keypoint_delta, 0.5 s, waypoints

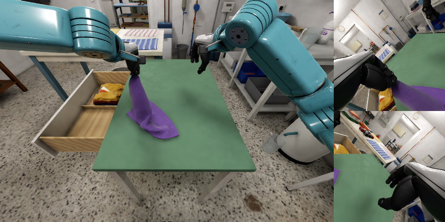R 111 218 448, -7 96 27, -23 -28 93, 42, tips 15 18 124, 21 76 125, 4 75 125. L -112 229 421, 2 96 29, -8 29 -95, 0, tips 15 -40 124, 21 -46 124, 6 -50 125. Base. Head 0 46. Camera 1297, 0 72 70, 100 0 0

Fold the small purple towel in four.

R496533508506501481494507489t501500500i500500500m500501500 L465546490496503489493505489t504472487i497517491m499510495 B500500500 E499500
